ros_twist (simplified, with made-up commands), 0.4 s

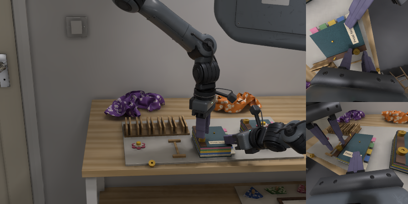R 359 244 68, 40 82 -41, 90 -44 0, 0. L 327 325 90, 0 0 -100, -100 -5 0, 32. Base. Camera -919 -149 731, 82 43 -38, 47 -88 1

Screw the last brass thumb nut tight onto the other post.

right_twist: {linear: {x: 0.000, y: 0.000, z: 0.000}, angular: {x: 0.00, y: 0.00, z: 0.00}}
right_gripper: {position: 0.000}
left_twist: {linear: {x: 0.000, y: 0.001, z: 0.036}, angular: {x: 0.00, y: 0.00, z: 0.00}}
left_gripper: {position: 0.032}
cmd_vel: {linear: {x: 0.000, y: 0.000}, angular: {z: 0.000}}
